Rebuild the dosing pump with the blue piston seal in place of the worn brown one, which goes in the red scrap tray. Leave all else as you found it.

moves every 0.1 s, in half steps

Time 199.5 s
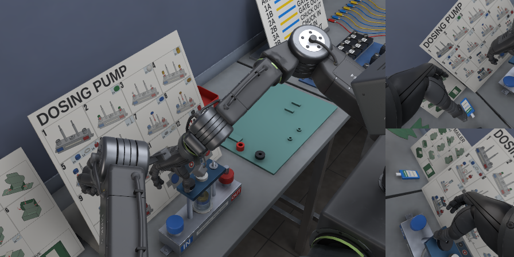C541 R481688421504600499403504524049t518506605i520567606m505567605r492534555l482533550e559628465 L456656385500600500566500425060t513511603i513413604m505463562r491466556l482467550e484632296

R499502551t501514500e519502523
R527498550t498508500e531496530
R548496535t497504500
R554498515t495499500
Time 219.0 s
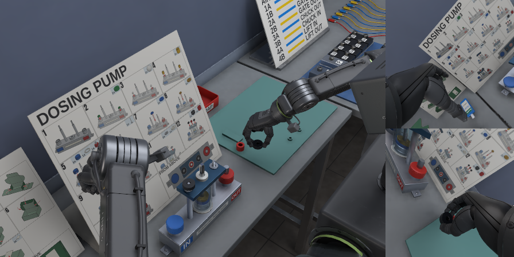C541 R539708477500600500403500525023t513520604i520555605m505555605r492535548l482534543e633650491 L456656386500600500566500425060t513511603i513413604m505463562r491466556l482467550e484632296

R441398425r499501499
R438404419l500501500
R433410416r500501499e401430494
R428424409
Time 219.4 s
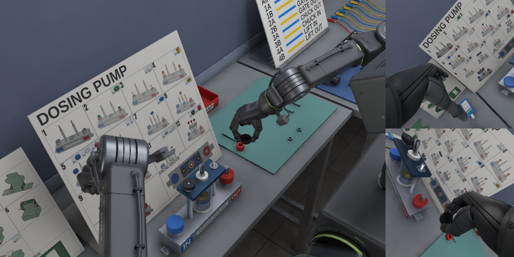C541 R528692464500600500403500525023t512520604i520555605m505556606r491536547l482535543e618639492 L456656386500600500566500425060t513511603i513413604m505463562r491466556l482467550e484632296

R422440404
R422454400
R422466402
R435478416e396468461
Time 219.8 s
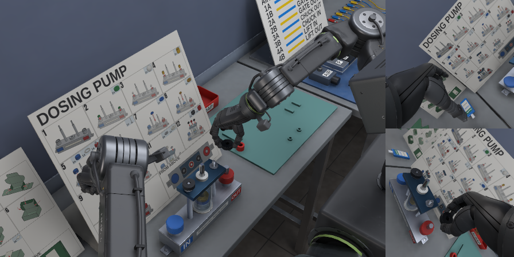C541 R516684450500600500403500525023t512520604i520555605m505556606r492536547l482535543e597629488 L456656386500600500566500425060t513511603i513413604m505463562r491466556l482467550e484632296

R452492437e424478467
R473500461
hold
hold
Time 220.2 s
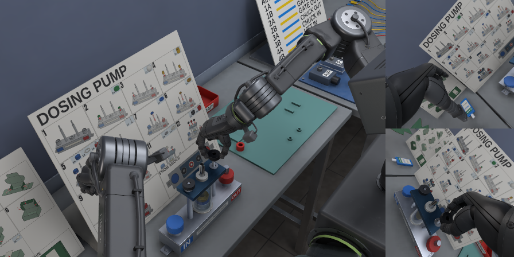C541 R507682439500600500403500525023t512520604i520555605m505556606r492536547l482535543e586626483 L456656385500600500566500425060t513511603i513413604m505463562r491466556l482467550e484632296

hold
hold
hold
R502502500
R502506502
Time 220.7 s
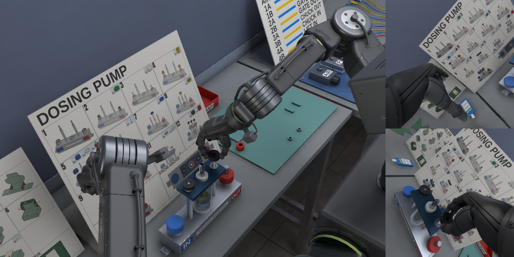C541 R507682439500600500403500525023t512520604i520555605m505556606r492536547l482535543e586626483 L456656386500600500566500425060t513511603i513413604m505463562r491466556l482467550e484632296

R502512502
R502516502
R502518500
R504518499
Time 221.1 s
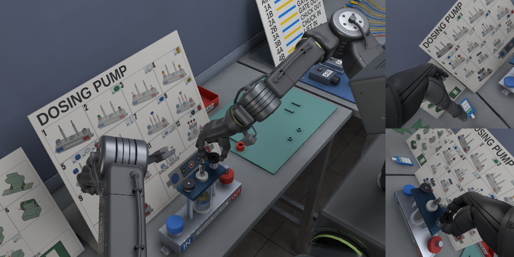C541 R507685439500600500403500525023t512520604i520555605m505556606r492536547l482535543e586628484 L456656386500600500566500425060t513511603i513413604m505463562r491466556l482467550e484632296

R504512499
hold
hold
hold
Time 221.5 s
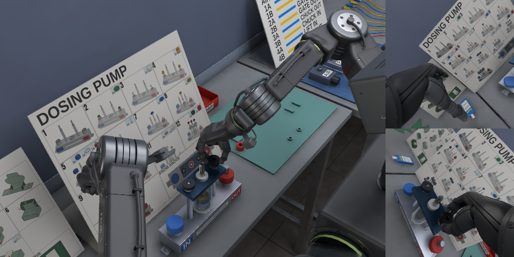C541 R507687439500600500403500525023t512520604i520555606m505556606r492536547l482535543e585629484 L456656386500600500566500425060t513511603i513413604m505463562r491466556l482467550e484632296

R502500500t502511498i499493498m500494498
Rt501504499i500498499m500498499
Rt500499500i500501500m500501500
Rt500499500i500502500
R504500499t500499500i500502500m500502500
R500500502t500498500i500503500m500503500
R489500506499500496500t500495500i500507500m500507500r500499501l500499501
